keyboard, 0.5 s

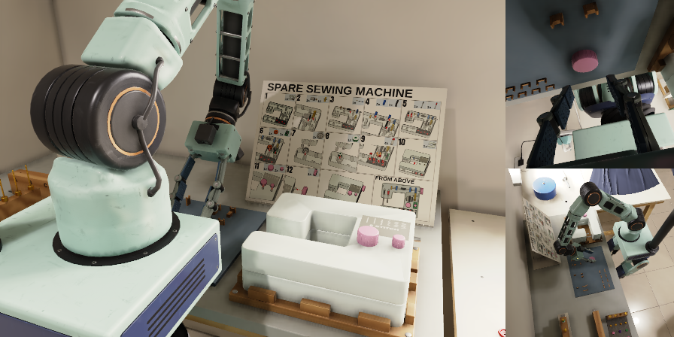R -128 374 725, -28 70 -66, 92 1 -38, 58. Base. Camera 449, -1 37 93, 100 2 0

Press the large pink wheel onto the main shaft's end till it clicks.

> a1 f36
